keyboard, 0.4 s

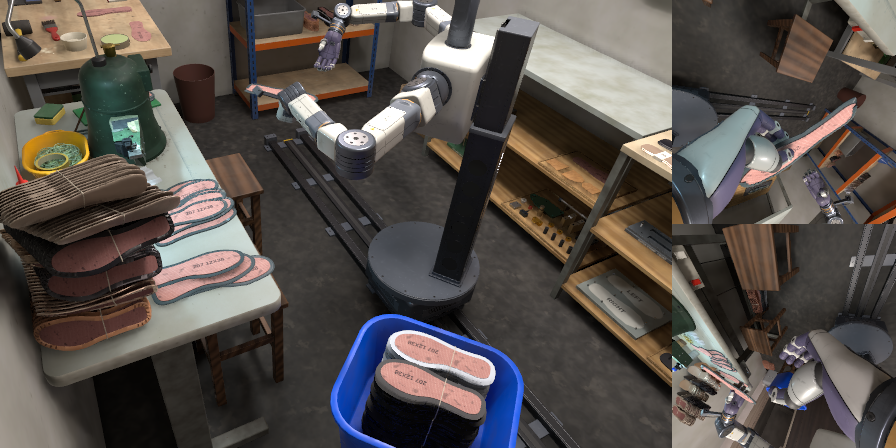R -17 785 1860, -28 -1 -96, -13 99 2, 47, tips 15 16 124, 20 78 125, 4 77 126, -12 78 122, -27 80 109. L -112 783 1519, 1 2 100, 20 -98 2, 0, tips 15 -38 124, 20 -53 125, 4 -51 125, -12 -48 122, -28 -49 109. Base. Camera 1706, 4 65 76, 100 -6 0

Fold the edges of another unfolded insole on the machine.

R> d21 s10 q6 x1 L> d73 w75 e22
